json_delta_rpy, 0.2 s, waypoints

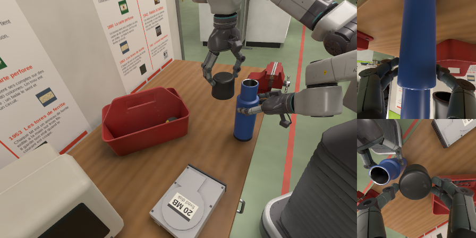R 456 -313 1156, 1 0 -100, 100 2 1, 66, tips 0 -45 145, 12 39 146, -12 37 146. L 358 -294 1024, 27 -82 -50, 95 31 0, 66, tips 0 43 145, 12 -40 147, -12 -39 147. Camera 711 165 1450, -14 -75 -65, -95 29 -12

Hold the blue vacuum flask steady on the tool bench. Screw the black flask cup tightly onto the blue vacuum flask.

{"right": {"position": {"x": -79.4, "y": 13.9, "z": 30.0}, "rotation": {"roll": -0.1, "pitch": 0.7, "yaw": 18.0}, "grip": 0.40, "thumb": {"thumb_x": 0.0, "thumb_y": 9.0, "thumb_z": -1.0}, "index": {"index_x": 0.0, "index_y": -8.0, "index_z": -1.0}, "middle": {"middle_x": 0.0, "middle_y": -8.0, "middle_z": -1.0}}, "left": {"position": {"x": 1.0, "y": 0.9, "z": -0.4}, "rotation": {"roll": -0.3, "pitch": -0.1, "yaw": 0.0}, "grip": 0.40, "thumb": {"thumb_x": 0.0, "thumb_y": -26.0, "thumb_z": -5.0}, "index": {"index_x": 0.0, "index_y": 21.6, "index_z": -3.2}, "middle": {"middle_x": 0.0, "middle_y": 20.6, "middle_z": -3.2}}}
